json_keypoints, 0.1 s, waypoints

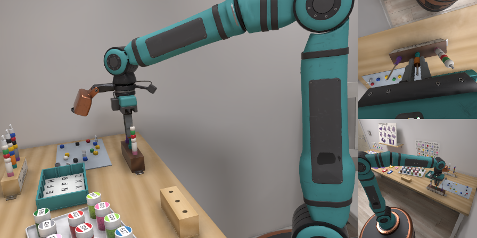R 355 -483 100, 0 0 -100, 32 95 0, 15. Base. Camera 796 363 379, -58 -77 -25, -79 62 -6
{"arm": {"points": [354.6, -483.2, 220.2, 349.0, -499.2, 100.2, 360.3, -466.3, 100.3]}, "base": [0.0, 0.0, 0.000]}

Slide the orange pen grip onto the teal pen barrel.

{"arm": {"points": [354.4, -483.1, 220.4, 349.6, -496.9, 100.3, 359.4, -468.3, 100.4]}, "base": [0.3, -0.7, 0.000]}
